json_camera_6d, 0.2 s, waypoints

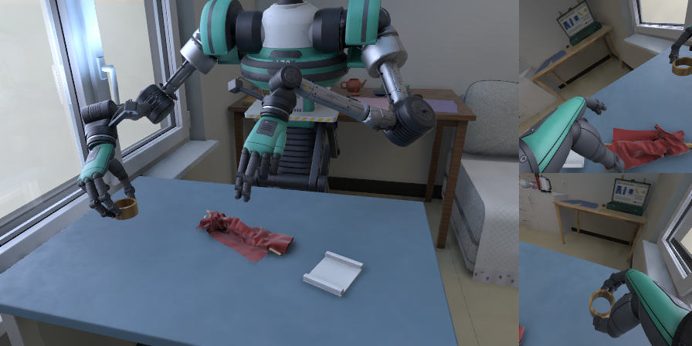R -291 66 817, 46 86 21, -30 37 -88, 45, tips 15 17 124, 24 77 126, 6 77 125, -10 43 56, -22 41 51. L -17 19 793, -13 89 43, 29 -38 88, 94, tips 15 7 124, 23 -101 125, 6 -101 126, -10 -40 66, -21 -39 60. Base. Camera 478, -3 -92 -39
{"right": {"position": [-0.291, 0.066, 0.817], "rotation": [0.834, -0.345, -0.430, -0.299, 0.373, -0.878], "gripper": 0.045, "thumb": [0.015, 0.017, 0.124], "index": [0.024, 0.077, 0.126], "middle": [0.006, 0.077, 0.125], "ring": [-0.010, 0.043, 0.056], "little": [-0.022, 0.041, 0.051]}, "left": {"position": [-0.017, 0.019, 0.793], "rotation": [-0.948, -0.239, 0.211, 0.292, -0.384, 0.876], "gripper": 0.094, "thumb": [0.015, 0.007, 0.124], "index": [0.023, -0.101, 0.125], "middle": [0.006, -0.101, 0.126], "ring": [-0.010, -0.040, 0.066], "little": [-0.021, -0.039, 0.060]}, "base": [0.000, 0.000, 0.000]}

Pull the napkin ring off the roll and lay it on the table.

{"right": {"position": [-0.290, 0.100, 0.831], "rotation": [0.834, -0.345, -0.431, -0.300, 0.373, -0.878], "gripper": 0.031, "thumb": [0.016, 0.034, 0.121], "index": [0.023, 0.067, 0.124], "middle": [0.006, 0.071, 0.123], "ring": [-0.011, 0.043, 0.055], "little": [-0.021, 0.041, 0.051]}, "left": {"position": [-0.017, 0.019, 0.793], "rotation": [-0.946, -0.247, 0.211, 0.293, -0.371, 0.881], "gripper": 0.094, "thumb": [0.015, 0.007, 0.124], "index": [0.023, -0.101, 0.125], "middle": [0.006, -0.101, 0.126], "ring": [-0.010, -0.041, 0.066], "little": [-0.022, -0.039, 0.060]}, "base": [-0.001, 0.000, 0.000]}
